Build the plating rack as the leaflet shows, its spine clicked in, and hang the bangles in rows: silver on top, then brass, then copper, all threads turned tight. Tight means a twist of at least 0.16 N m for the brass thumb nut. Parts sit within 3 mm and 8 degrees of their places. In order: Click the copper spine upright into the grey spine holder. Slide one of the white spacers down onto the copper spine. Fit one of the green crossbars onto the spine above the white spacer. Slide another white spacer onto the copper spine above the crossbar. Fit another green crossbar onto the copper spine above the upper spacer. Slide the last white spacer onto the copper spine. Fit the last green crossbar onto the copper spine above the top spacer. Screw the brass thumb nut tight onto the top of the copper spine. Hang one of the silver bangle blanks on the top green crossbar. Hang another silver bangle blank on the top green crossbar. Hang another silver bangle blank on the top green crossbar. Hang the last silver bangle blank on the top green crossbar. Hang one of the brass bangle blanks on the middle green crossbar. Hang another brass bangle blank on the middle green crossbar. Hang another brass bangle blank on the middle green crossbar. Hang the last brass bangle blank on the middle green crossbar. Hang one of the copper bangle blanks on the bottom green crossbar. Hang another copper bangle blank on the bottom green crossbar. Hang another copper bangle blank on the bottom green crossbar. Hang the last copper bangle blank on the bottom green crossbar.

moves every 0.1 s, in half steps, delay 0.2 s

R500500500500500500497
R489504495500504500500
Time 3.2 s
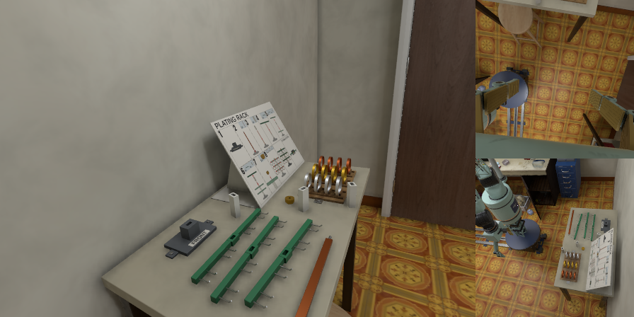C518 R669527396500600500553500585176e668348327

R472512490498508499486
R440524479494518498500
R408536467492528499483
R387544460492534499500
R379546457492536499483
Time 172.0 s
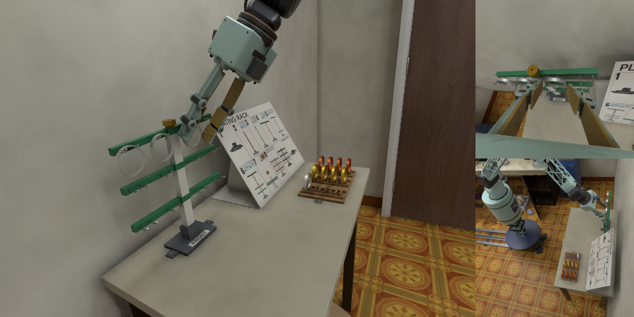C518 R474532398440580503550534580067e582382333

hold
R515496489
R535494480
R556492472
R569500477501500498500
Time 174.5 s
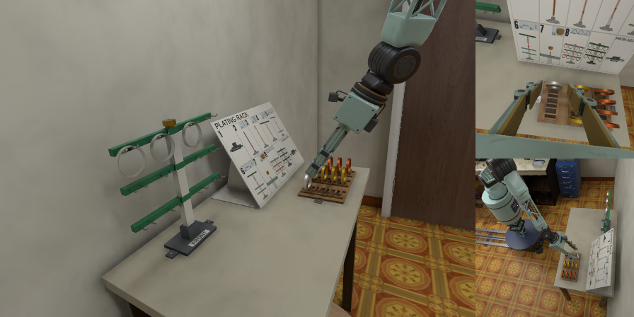C518 R555576438455585527552501585070e614398367

hold
hold
R497516503
R494536504
R493552506
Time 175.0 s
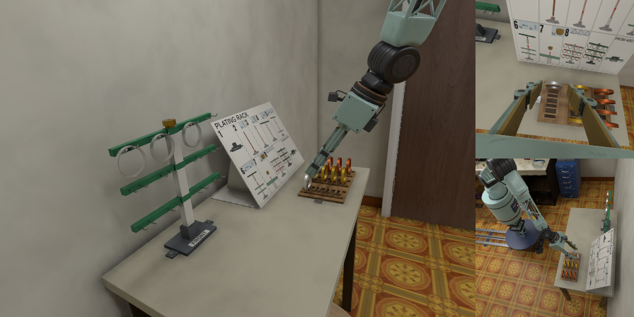C518 R555577438455585528552500585070e613399367

R494552504
R495540502502502501500
R497528501
R499512502
hold
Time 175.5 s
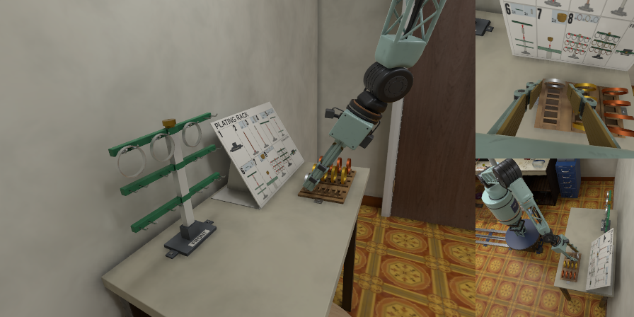C518 R554589439455585528553500585070e610409372

R500500500
R500500500500500500460
R500500500500500500460
R500500500500500500460
R500500500500500500490
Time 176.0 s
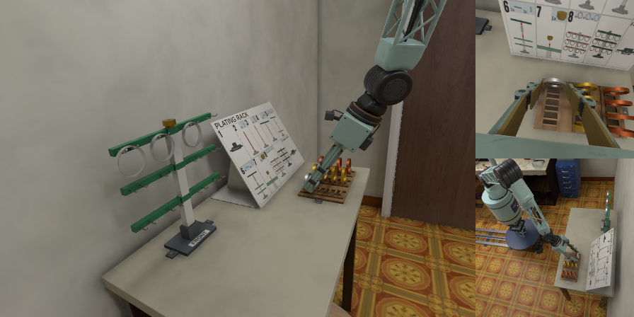C518 R553589439455585528553500585060e610409372

R500500500500500500490
R500500500500500500490
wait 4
R500482500
R500462500
R498432499
R493414497497500501500
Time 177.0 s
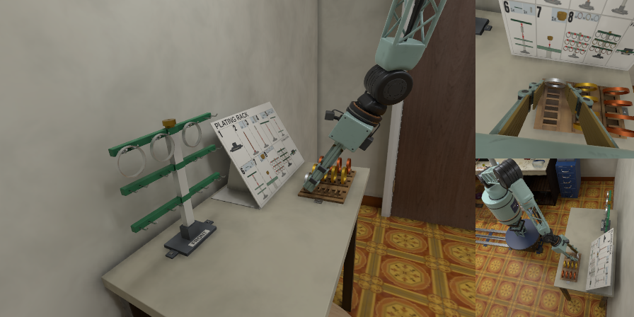C518 R553587439455585528553500585059e610406370

R476408485495498502500
R456416477492498503500
R429426467489500504500
R413432459486500507500
R404434455485498509500
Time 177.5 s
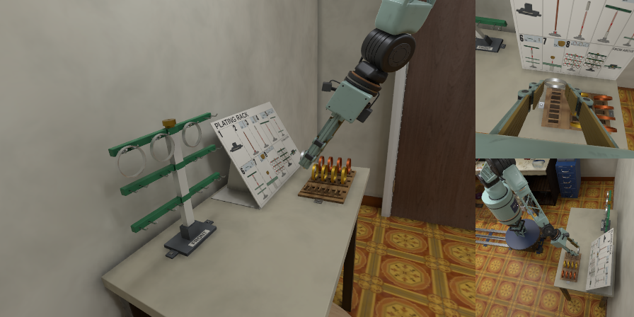C518 R547565436453585526553503585059e610390359

R403436456486498512500
R404434455486498512500
R404434455486498512500
R403434456485498511500
R403434456485498511500
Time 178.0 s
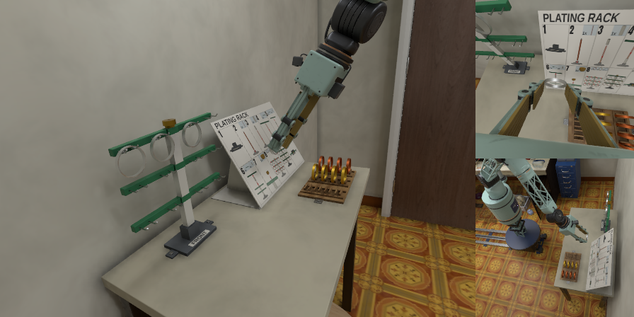C518 R519545423447584515553518583059e601382347

R411438460487498510500
R418446463489498511500
R435456470489498511500
R449464476492498509500
R467476486495500507500
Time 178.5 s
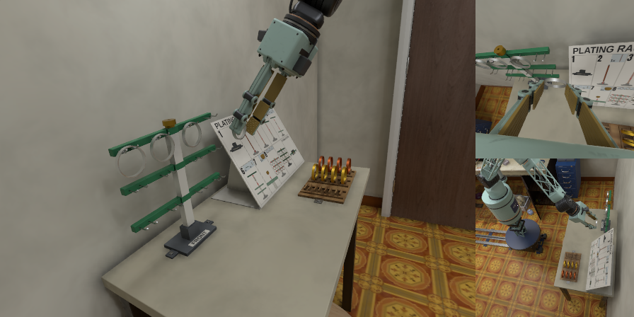C518 R498531413443582507551529581059e595378339

R478486491
R489494495498500504500
hold
hold
R488502508
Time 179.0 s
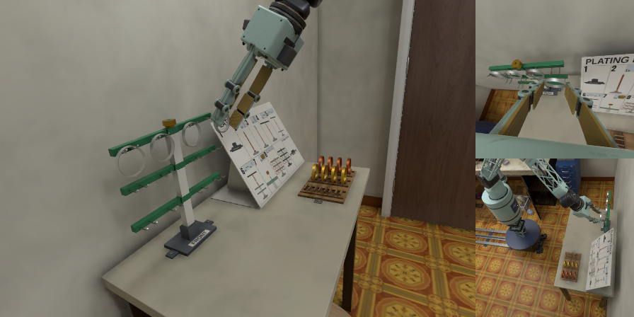C518 R492527410440580504550534580059e594378338

R476504516
R468508519
R471510518
R479514513
R488518508
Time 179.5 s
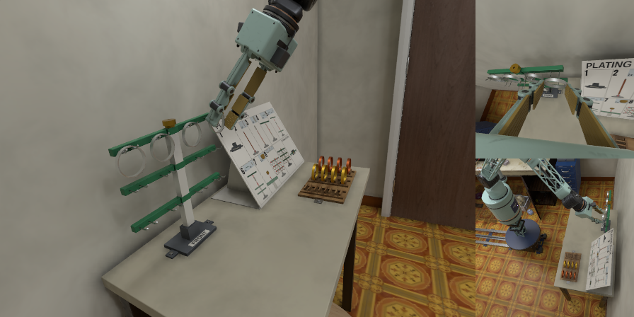C518 R487528413440580503550534580059e590382340

R494516504
R498514504500500500510
R500508500500500500508
R500502500
hold
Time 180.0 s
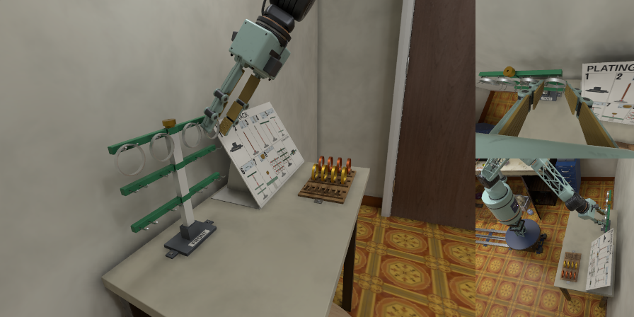C518 R484532415440580503550534580059e588386342

hold
hold
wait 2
R517498492
R535494480
R556490472
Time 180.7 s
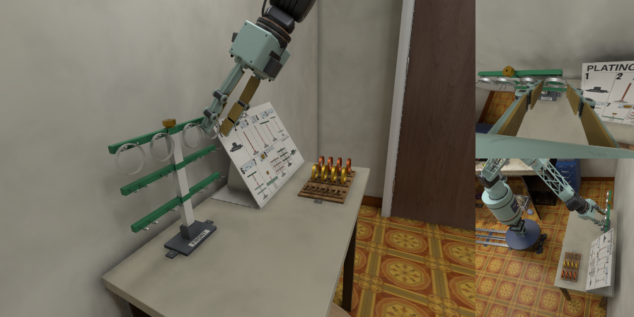C518 R485532414440580503550534580067e589385342

R568498473501500498500
R585516490503500497500
R598534514505498493500
R610550534508498492500
R613558542508498492500
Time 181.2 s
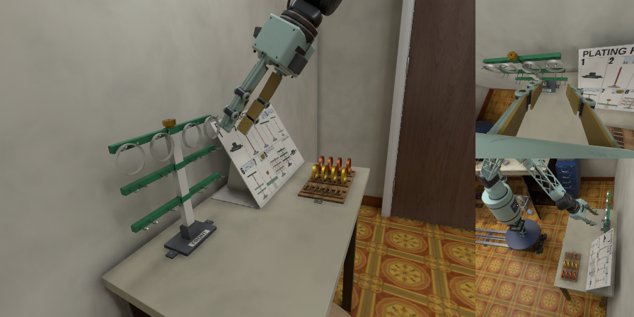C518 R502533410440580506550531580067e599377341

R614562544508500491500
R615562547509500489500
R616560545511500489500
R617562548511502489503
R616562545511502489503
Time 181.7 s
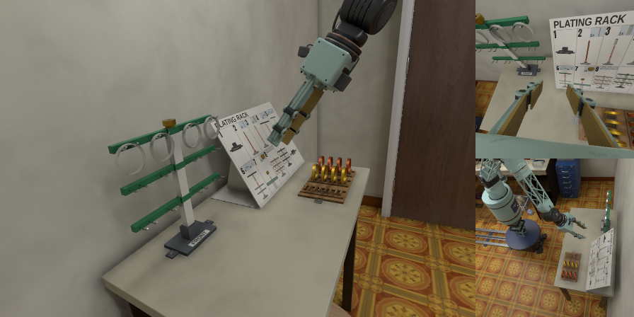C518 R536550423445582514551520584067e611382352

R614560544511502489503
R616560545511502489500
R614558544512500492500
R606554543510500491500
R595550538510502491500
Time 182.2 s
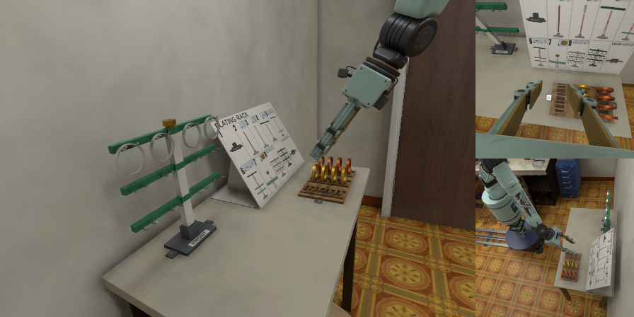C518 R563564434450584521552510585070e625390365

R576540530508502492500
R561532524508502492500
R540522519
R524512510
R511506505502502496500
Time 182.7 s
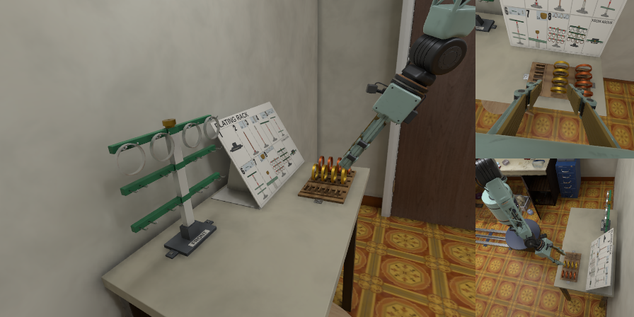C518 R585575442454584527552502585070e636396372

hold
hold
hold
R497516503
R494536504
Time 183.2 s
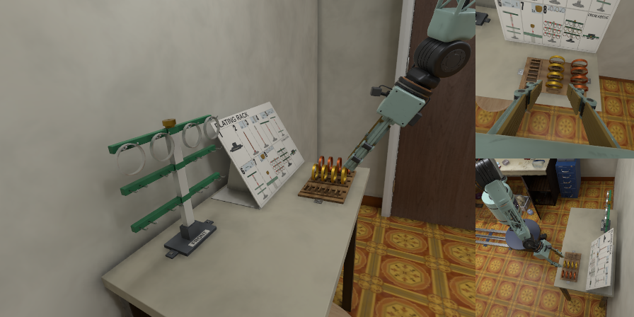C518 R587576443455585528553500585070e636397373

R491552505
R492550503
R496540505
R498526504
R500512500
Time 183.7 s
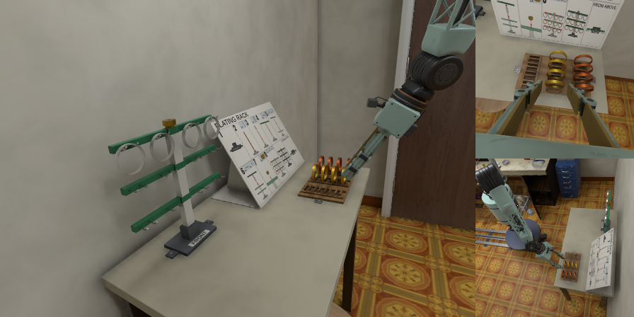C518 R585587444455585527552500585070e633406378

hold
hold
R500498500500500500460
R500500500500500500460
R500500500500500500460
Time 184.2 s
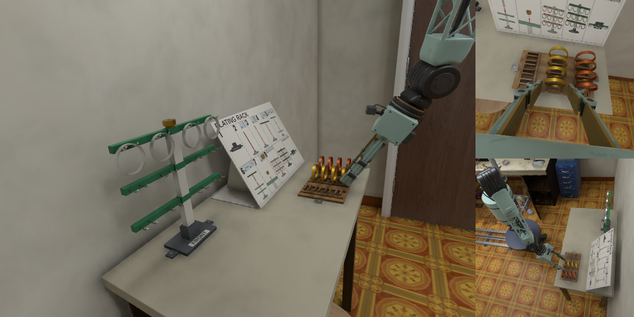C518 R585589444455585528553500585070e633407379

R500500500500500500460
R500500500500500500490
R500500500500500500490
R500500500500500500490
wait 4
R500480500
R500456500
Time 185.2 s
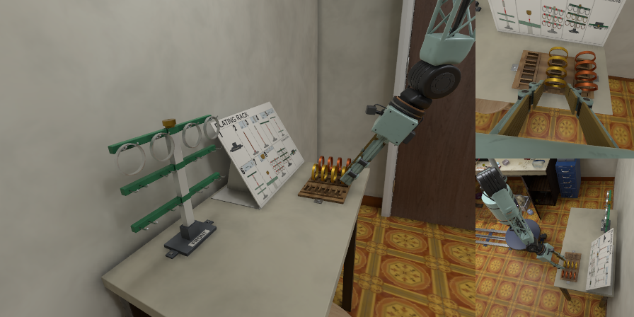C518 R585589444455585528553500585059e633407379

R497426497
R486412492
R462420473496500500500
R433442454495500502500
R406466436494500504500
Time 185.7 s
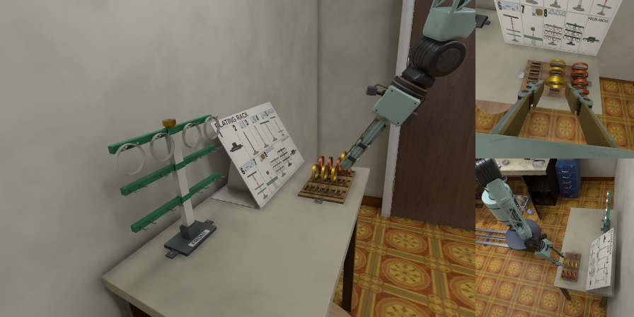C518 R582571442455585528553501585059e632393369

R391476425491498505500
R384482420491498507500
R384484420491498507500
R384482420491498507500
R384482420491498507500
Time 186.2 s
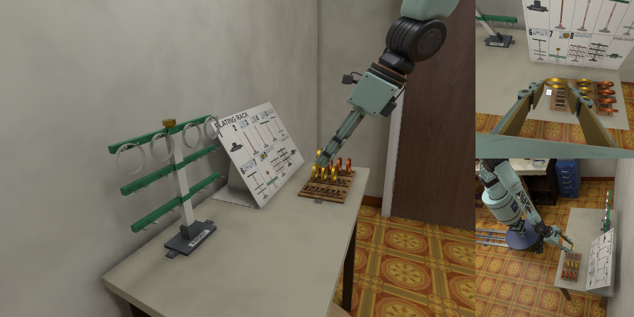C518 R554564423452585523553507584059e614385357

R384484420491498507500
R384484420491498507500
R386482421490498509500
R386482421492498509500
R386482421492498508500
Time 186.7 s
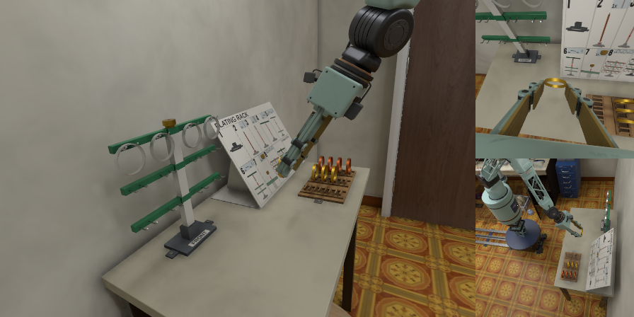C518 R520559399448584516553517583059e596382344

R386482421492498508500
R386480421491498507500
R386480421491498507500
R384482420491498507500
R385482423492500508500
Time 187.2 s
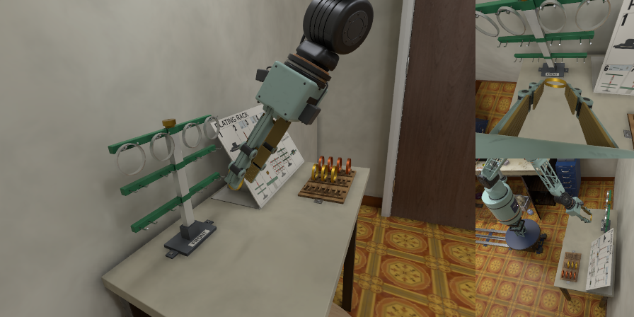C518 R489554378445583509551525582059e579382330

R392482428492500508500
R403482432492498508500
R419486446494498508500
R437488458495498507500
R459492474
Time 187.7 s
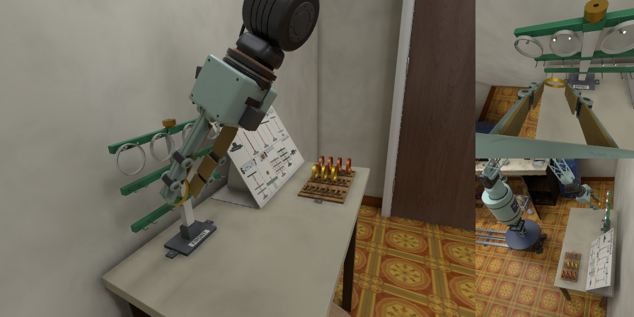C518 R465550361442581505550532580059e566383317

R477496483498500504500
R490498493498500504500
hold
R499500502
hold
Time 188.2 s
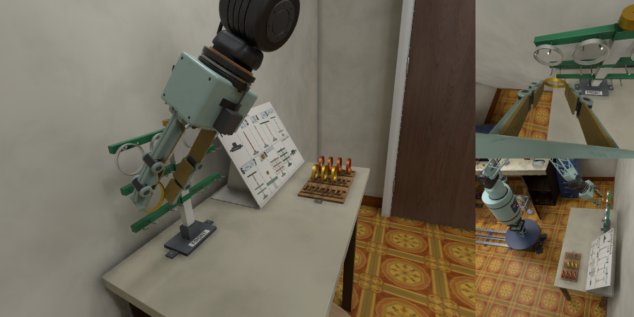C518 R459549357440580503549534580059e563384315

R499500502
R491500507
R479502513
R473506517
R473506517
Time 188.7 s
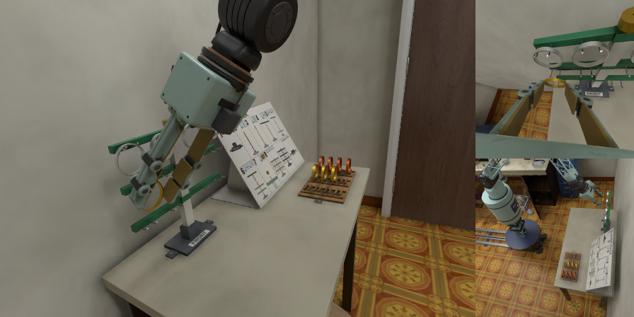C518 R456550359440580503549534580059e563385315

R477510514
R483514510
R489514506
R494510504502502501510
R497504501500500500508
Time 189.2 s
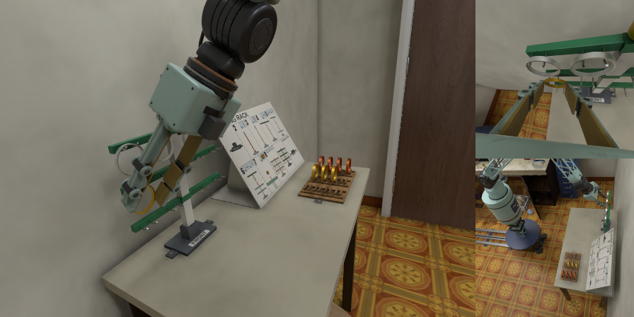C518 R451553361440580503549534580059e559390317

hold
hold
hold
hold
hold
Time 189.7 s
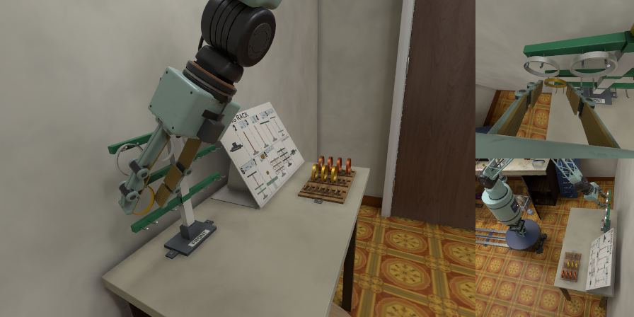C518 R451553362440580503549534580067e559391318

R517498490
R535494480
R555488473
R568490479501500498500
R584496508503500497500
R596500541504500495500
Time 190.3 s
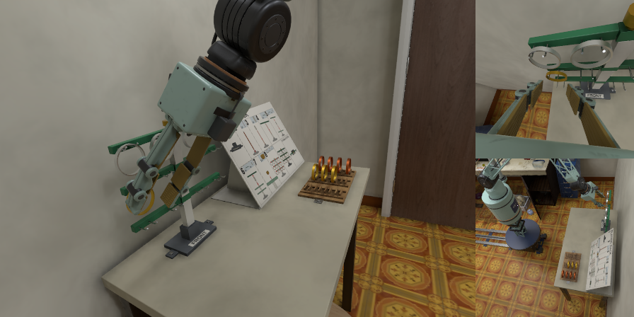C518 R460552357439580504549534580067e564384316

R604506568504500495500
R607506581505498493500
R609508586506498492500
R608510588508500492500
R607512589508500492500
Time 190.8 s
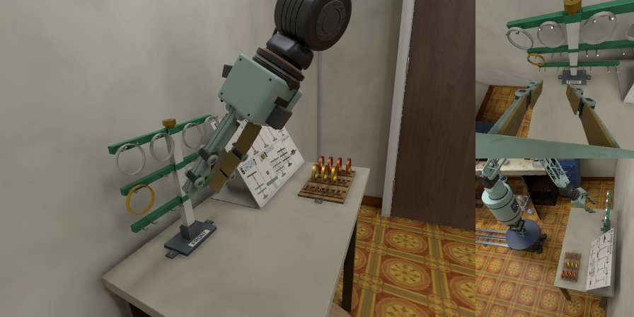C518 R486551372442581508550528582067e578380327

R606514589508502492500
R606518587508502492500
R606520587508502492500
R606522587508502492500
R605524584509500493503
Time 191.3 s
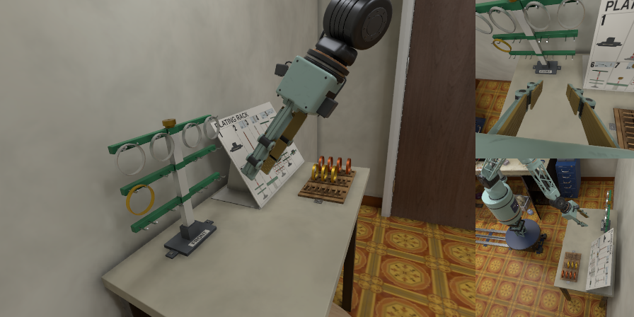C518 R514555395445583513551521583067e594381341

R604528583509502493500
R605530584509502493500
R604532582509502493500
R606534582509502493500
R602538583509502493500
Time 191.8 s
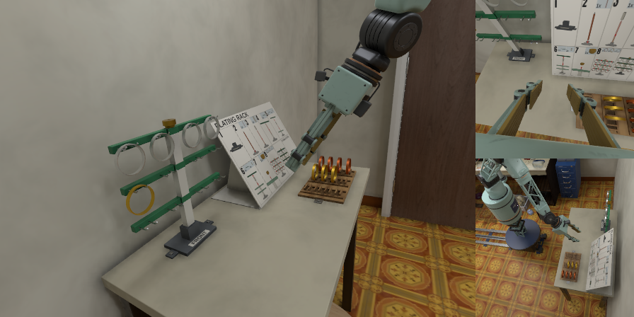C518 R545563419449584519552512585070e611386356

R600538582509502493500
R593536577509502493500
R585530571509502493500
R571526559507504494500
R554520547506504496500
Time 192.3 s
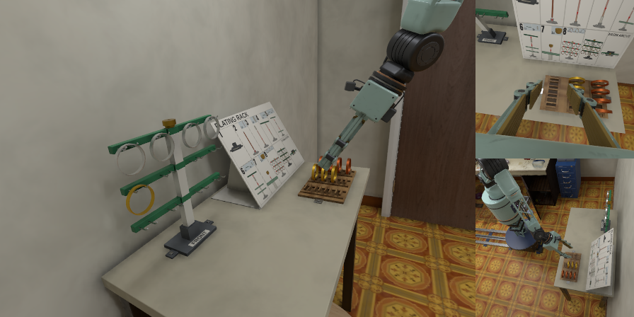C518 R571573440453584525552504586070e626395369

R535514530504502495500
R519508521
R507502509503502497500
hold
hold
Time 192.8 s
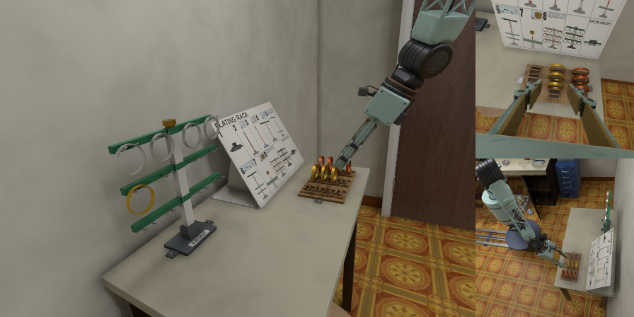C518 R580576447454585527552501585070e632399373

R499500502
R499504502
R497518501
R495534502
R493548506
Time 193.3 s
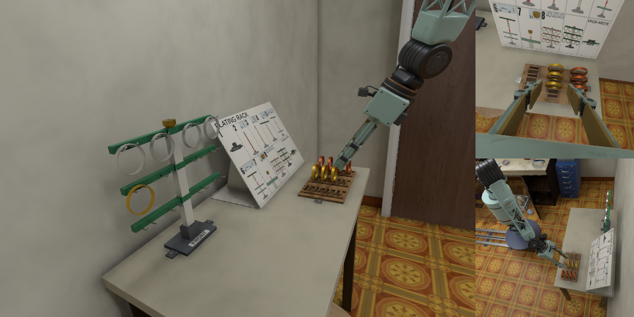C518 R580577448455585528553500585070e631400373

R493552506
R494542504
R497528501
hold
R500502500
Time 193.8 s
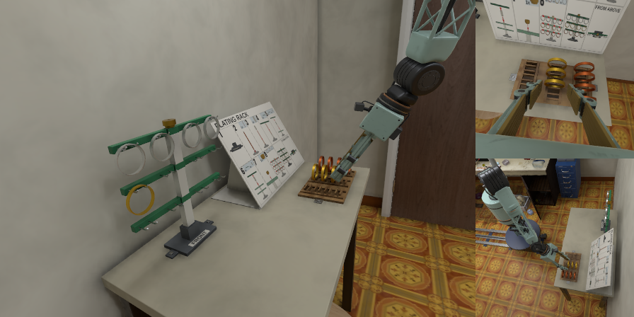C518 R578588448455585528553500585070e629409378

R500500500
R500502500500500500460
R500500500500500500460
R500500500500500500460
R500500500500500500460
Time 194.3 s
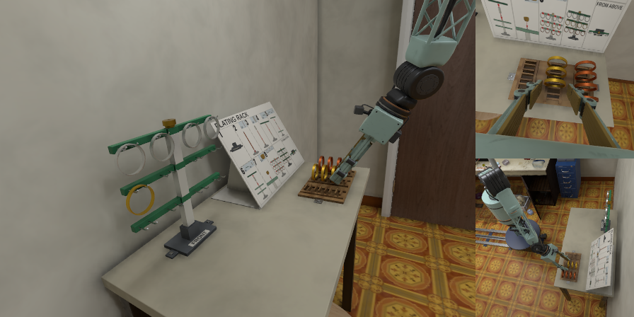C518 R578589448455585528553500585070e629409379

R500500500500500500490
R500500500500500500490
R500502500500500500490
hold
hold
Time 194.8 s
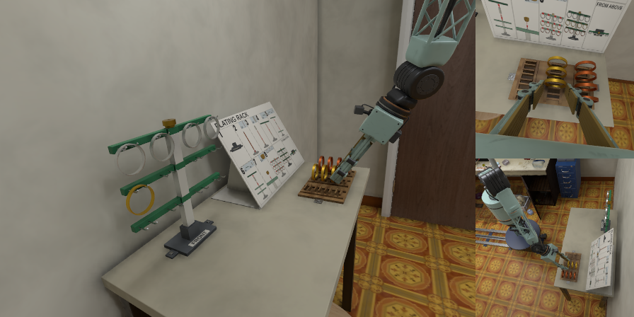C518 R578589448455585528553500585059e629409378

hold
hold
R500482500
R500458500
R497428497
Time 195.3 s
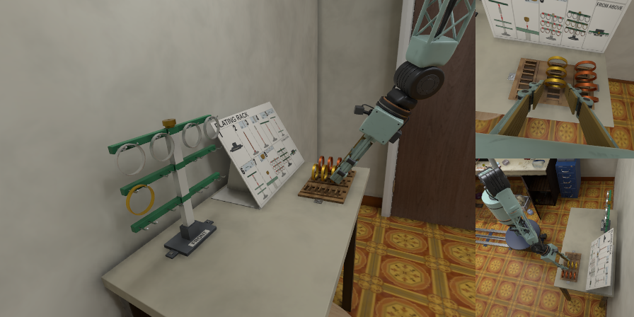C518 R578588448455585528553500585059e629408378

R488412493
R466420477496500500500
R440438457492498503500
R412462441491498505500
R395474429491500505500
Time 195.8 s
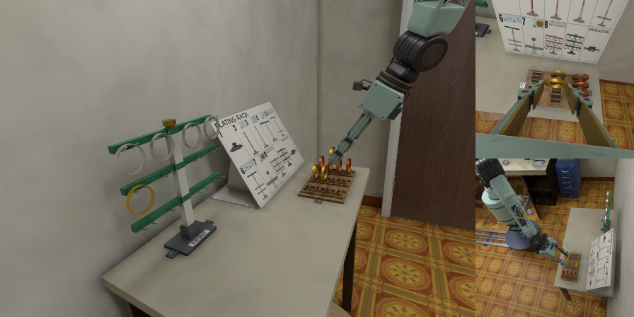C518 R569568442454585526553502585059e627393368

R387482423491498507500
R386480421491498507500
R388478422490498509500
R388480422490498509500
R389480424490498509500
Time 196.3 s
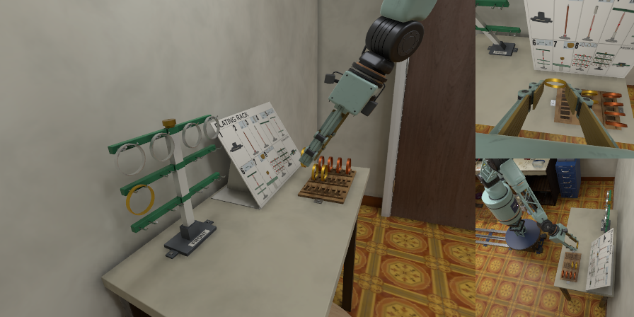C518 R543562424451585521553510584059e609387356

R389480424491498507500
R389480424491498507500
R389480424490498509500
R389480424490498509500
R389480424490498509500
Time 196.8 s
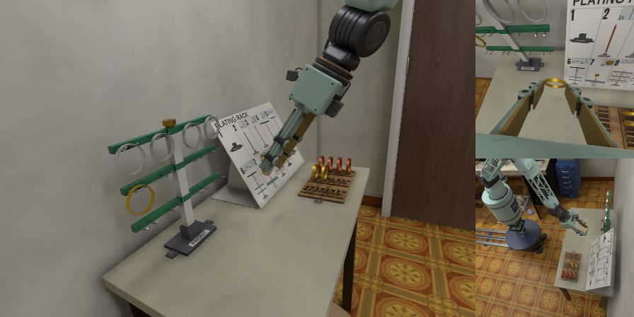C518 R513557404447583514552520583059e592384344

R389480424491498507500
R391478425491498507500
R397480430492500508500
R408482437492500508500
R424486448492498508500
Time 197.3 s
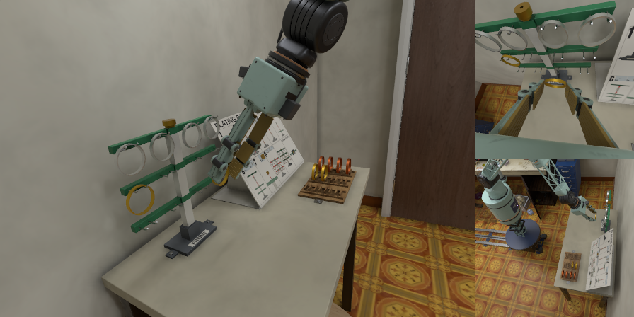C518 R484552384443582507551528581059e577384331

R442488462495498507500
R463492475496498505500
R477496483
R489498495498500504500
hold
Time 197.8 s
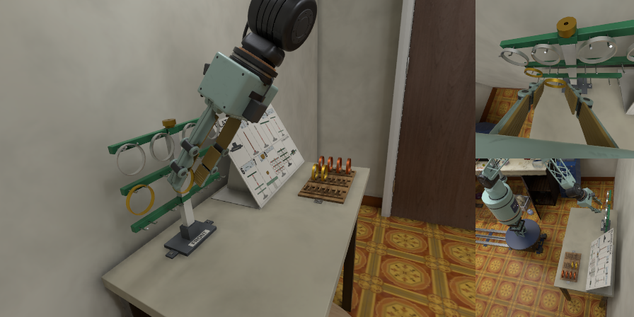C518 R469549373440580503550533580059e571385325

hold
hold
R491500507
R479502513
R473504517
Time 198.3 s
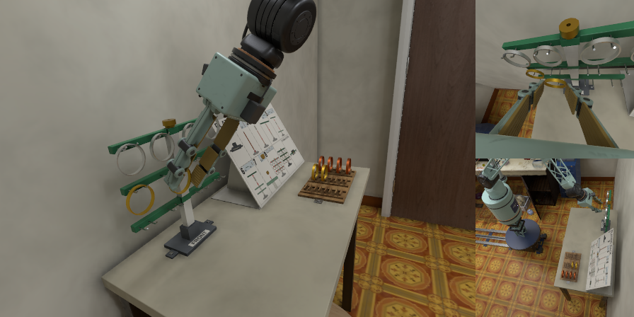C518 R468549374439580503549534580059e571386326

R473506517
R477508514
R483514510
R491514507
R495510502502500501510
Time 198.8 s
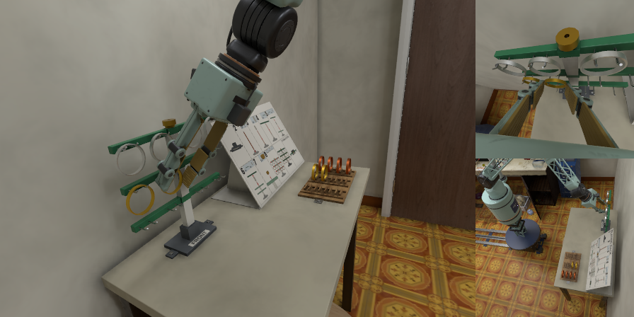C518 R462552378440580503549534580059e567391327

R497506501500500500508
hold
hold
hold
hold
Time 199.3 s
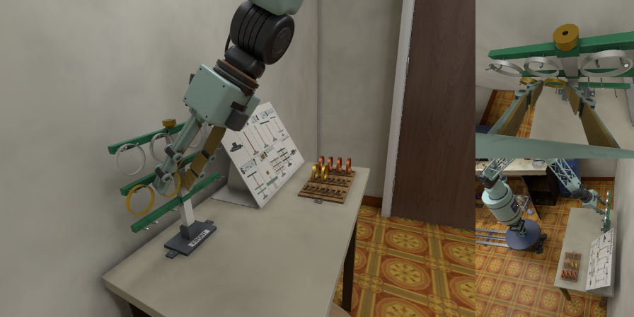C518 R462553378440580503549534580067e566392328

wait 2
R515498491
R532494481
R552488474
R566488478
R582494502503500497500
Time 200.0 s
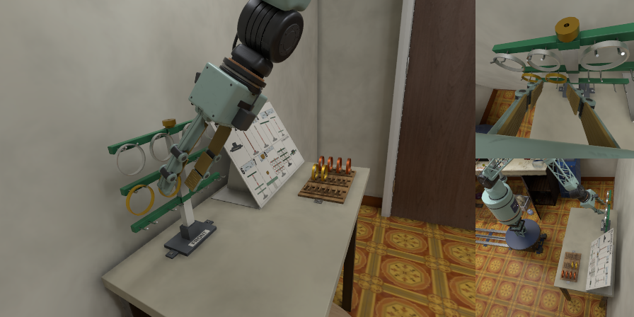C518 R468552375439579504549534580067e569388327

R590500534504500495500
R598506561505498493500
R601508578505498493500
R603508585508500492500
R603510585508500492500
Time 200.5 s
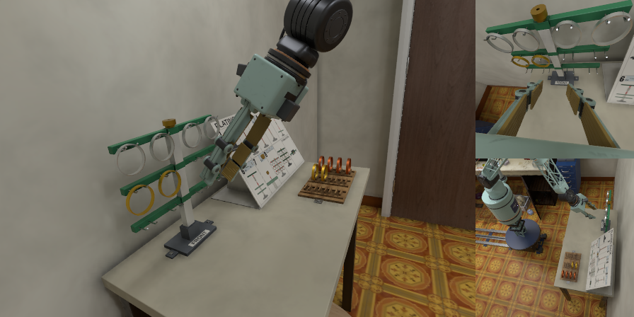C518 R492552385441581508550529582067e582382333

R603514585508500492500
R603518585509502493500
R601520584510502491500
R600524582510502491500
R602528583509500493500
